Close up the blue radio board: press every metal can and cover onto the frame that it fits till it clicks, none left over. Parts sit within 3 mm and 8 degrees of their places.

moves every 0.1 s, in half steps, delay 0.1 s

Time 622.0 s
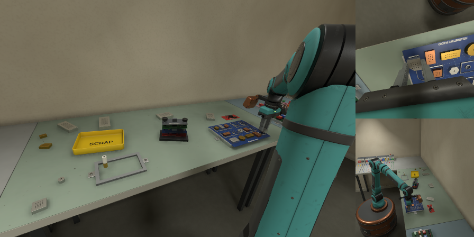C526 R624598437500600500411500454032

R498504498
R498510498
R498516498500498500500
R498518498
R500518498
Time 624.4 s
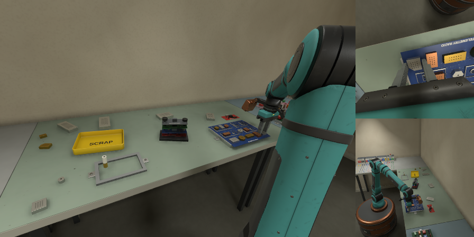C526 R624603437500600500412500453037

R500496496
R500490498
R496474496
R489446493
R466424482500500500493
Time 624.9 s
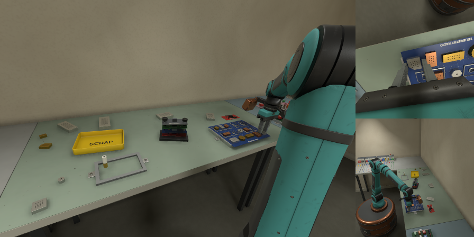C526 R624601437500600500412500453037

R429414464
R391422448
R362444435500502500500
R345468428
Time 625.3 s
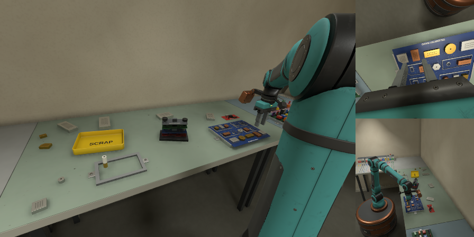C526 R609587430501600500412500453037

R337484423
R335494421500502502500
R333496420
R333498420500502502500
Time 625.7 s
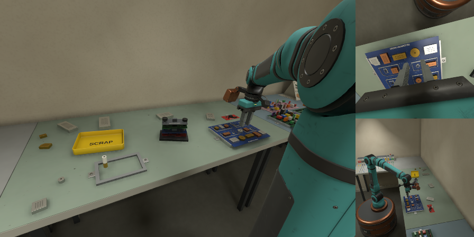C526 R586586420501600500411501454030

R333498420
R333498420500502502500
R333498420
R331500420500502502500
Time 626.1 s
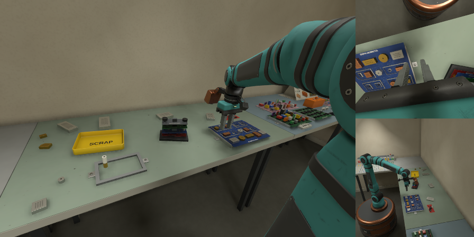C526 R556585406501600500411501455030

R331500420
R331498422
R333498422500502502500
R333498422
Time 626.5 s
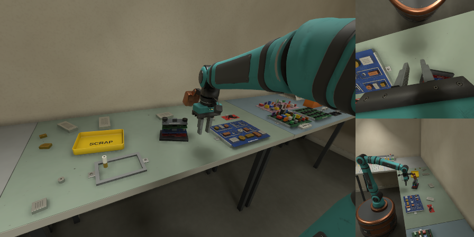C526 R528585394501600500411501455030

R333500420
R331500420
R331498420500502504500
R331498422
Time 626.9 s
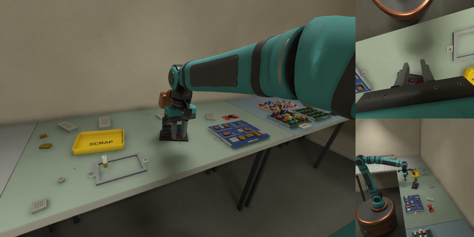C526 R505586383501600500410501456030

R331498422
R331498422500502502500
R331498422
R331500422
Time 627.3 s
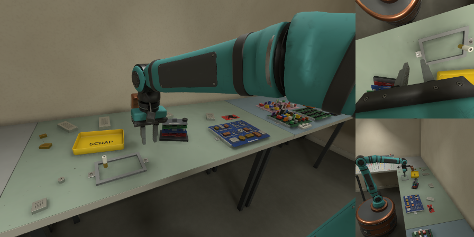C526 R478585371501600501410501457030

R331500422498502502500
R331500420
R331502420
R331512422
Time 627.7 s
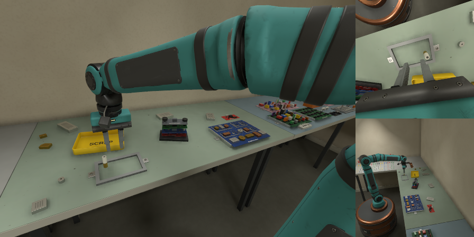C526 R448586357501600500409501457030

R333532422500502502500
R344556429
R373576441
R408580456
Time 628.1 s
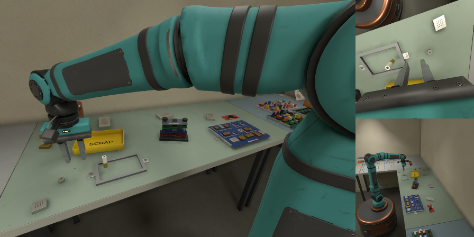C526 R423593346501600501409501458030

R446564474
R475542487
hold
R498508500
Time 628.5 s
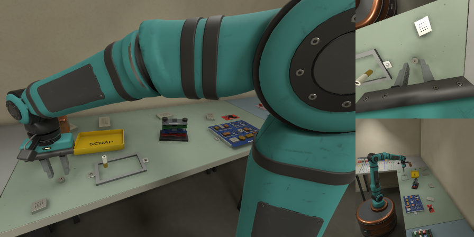C526 R416601343501600500409501458030

hold
hold
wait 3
R504496500
R506496503
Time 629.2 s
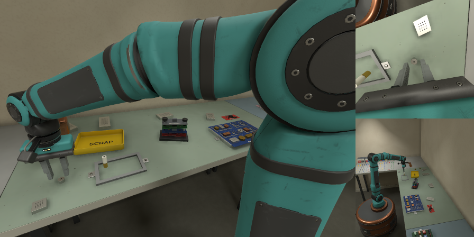C526 R415602343500600500409500458030

hold
hold
hold
R502510498
R502522496
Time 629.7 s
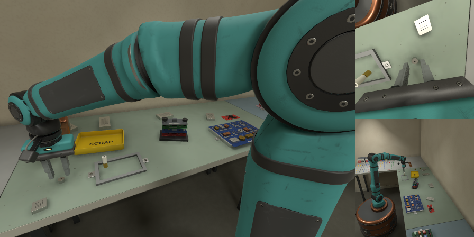C526 R416602343500600500409500458030

R502528496500502500500
R502524498
hold
hold
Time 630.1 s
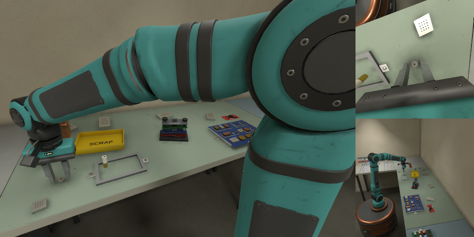C526 R416606343501600500409501459030

hold
R504498500500500502470
hold
hold
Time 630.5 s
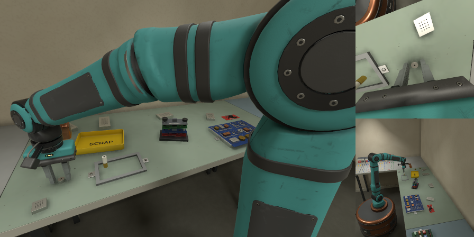C526 R416607343500600500409500459022

hold
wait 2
R502490498
R502478498
R502452500
